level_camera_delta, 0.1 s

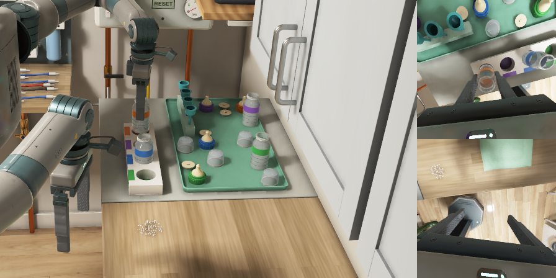R -213 869 1095, 0 100 0, -12 0 -99, 128. L -129 950 1757, 0 100 0, 1 0 -100, 50. Base. Camera 1052, 4 51 86, 100 -8 0

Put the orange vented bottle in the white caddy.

R500500500 L501529500500500500494 B500500500
